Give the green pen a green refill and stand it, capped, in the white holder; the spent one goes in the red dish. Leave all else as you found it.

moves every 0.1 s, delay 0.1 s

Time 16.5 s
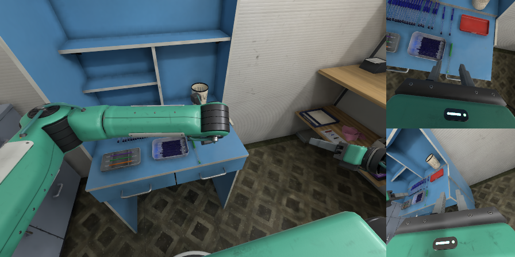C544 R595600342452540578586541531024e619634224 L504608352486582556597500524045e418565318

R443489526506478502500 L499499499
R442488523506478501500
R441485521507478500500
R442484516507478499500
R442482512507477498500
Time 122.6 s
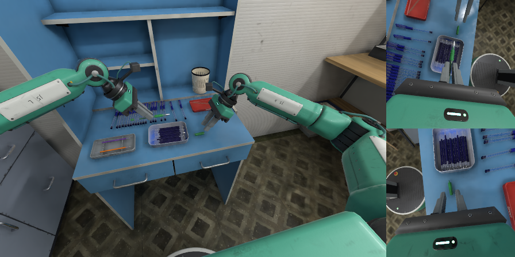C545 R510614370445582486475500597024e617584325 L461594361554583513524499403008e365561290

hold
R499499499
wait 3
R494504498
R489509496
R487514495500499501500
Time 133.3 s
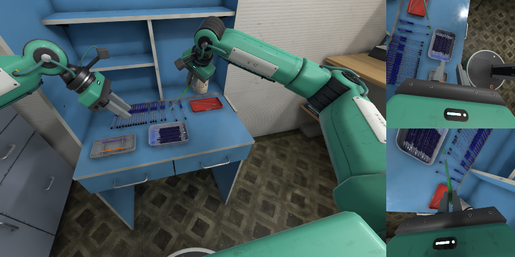C545 R496578395474588540423456546009e594558342 L448579347554583513524499403030e355556277

R519482526523486490500 L487493482e490496484
R519482526523486490500 L488493482
R518482527523486489500 L488494483500500500500
R518482526523486489500 L489494485
R518482526523486490500 L490494486
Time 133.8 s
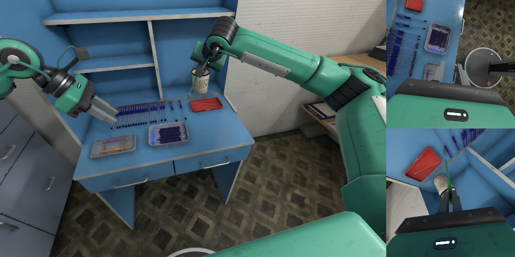C544 R507568411475568569407464502009e604554337 L440576338554583513525500403030e348555267

R518481525523485490500 L492495487
R518481525523485489500 L493496488
R517482524522486489500 L494496490
R515484521520488491500 L494496492
R512486518517489493500 L495497493
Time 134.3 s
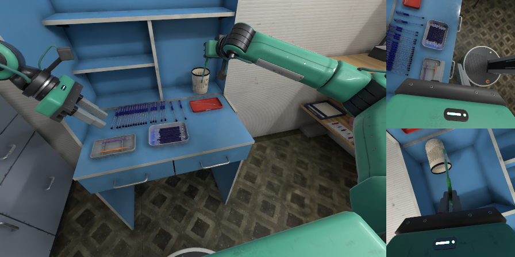C544 R515560423467545583406486470009e612555333 L437575333554583513525500403030e346555262

R510489513513492494500 L496498494
R507492508509495496500 L497498495
R503495503505497498500
L500499498
hold
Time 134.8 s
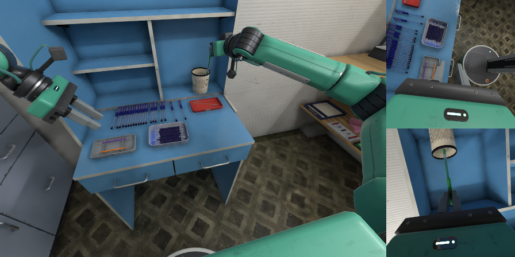C544 R519556428461533586409500459009e617556329 L435574331554583513525499403030e345555259

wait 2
R495499507499500499500
R489499515499500498500
R482499525498500496500
R479502530497501495500
R481512530494501495500
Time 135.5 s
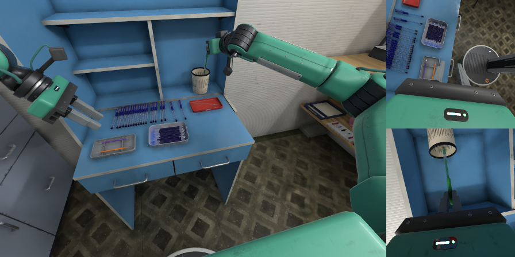C544 R514556436462537585409503459009e606554336 L435574331554583513525499403030e345555259

R485524526492501494500
R489535523490501494500
R490541520488501494500
R490544516488501493500
R490539512490501493500
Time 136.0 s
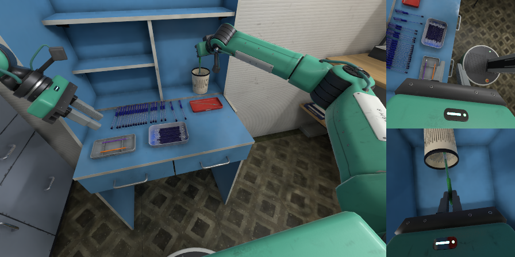C544 R507570448467553579409505459009e593554342 L435574331554583513525499403030e345555259

R491531508493501494500
R494522505496501495500
R498511502498500497500
hold
hold
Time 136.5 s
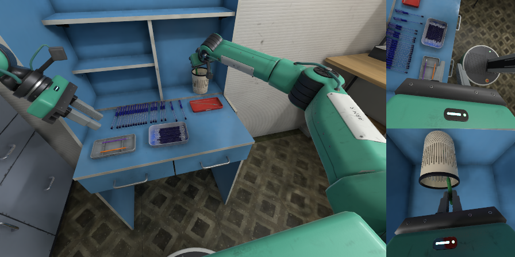C545 R503585453474565572409509459009e582556345 L435574331554583513525499403030e345555259

hold
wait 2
R500500499
R500502498
R501504498
R501504499
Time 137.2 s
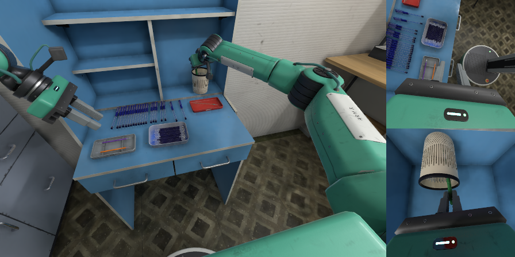C545 R503586453474564572409509459009e582557345 L435574331554583513525499403030e345555259

R501504499
R500504499
R501504499
R501504499
R501504499
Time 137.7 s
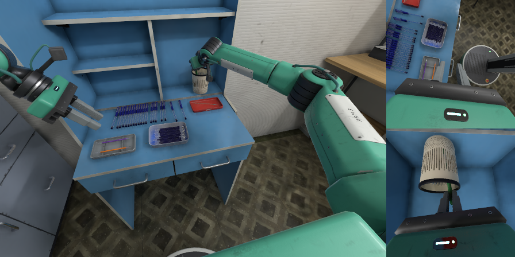C545 R503588453474564572409509459009e582558345 L435574331554583513525499403030e345555259

R501499499
hold
hold
hold
hold
R500499499
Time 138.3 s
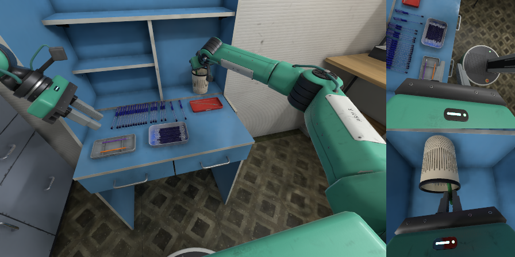C544 R503588453474564572409509459009e582558346 L435574331554583513524499403030e345555259

R500499499500500500517
hold
hold
hold
hold
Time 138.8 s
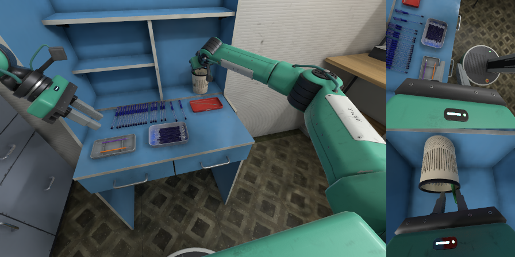C545 R503589453474565572409509459026e582558345 L435574331554583513525499403030e345555259

hold
R501497497
R503493492
R506488486
R510483480
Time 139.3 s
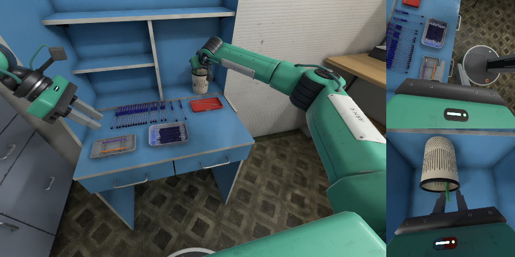C545 R504586450474565572409509459026e585557345 L435574331554583513525499403030e345555259

R517482477
R528486473
R539491470
R547492468499500501500
R547492468
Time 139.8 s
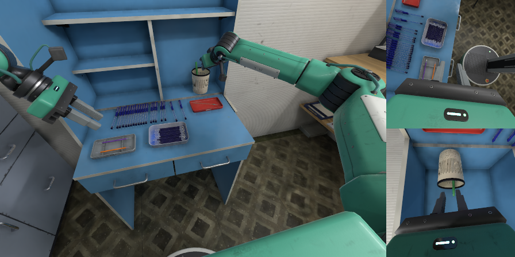C544 R517580438474564572409509459026e600555339 L435574331554583513524499403030e345555259

R542493471
R534494475
R525495482
R517496488
R508498494
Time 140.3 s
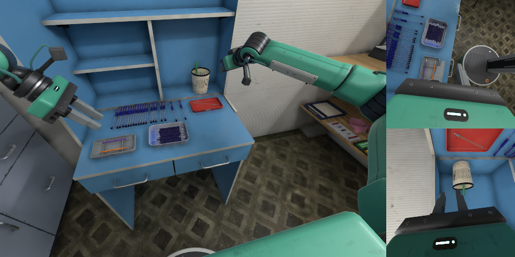C544 R535577426473564572409508459026e620555327 L435574331554583513525499403030e344555259

hold
hold
R500499499
hold
hold
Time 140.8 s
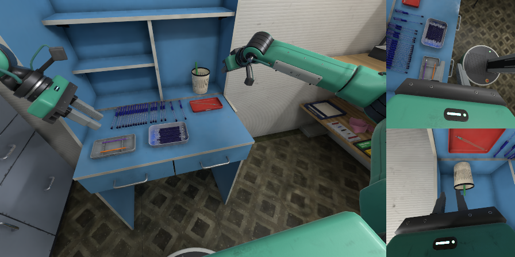C544 R536577425473565572409508459026e621555326 L435574331554583513525499403030e345555259

hold
hold
hold
hold
hold
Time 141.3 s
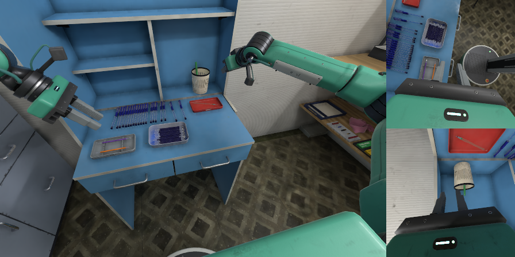C544 R536577425473565572409508459026e621555326 L435574331554583513524499403030e345555259

done
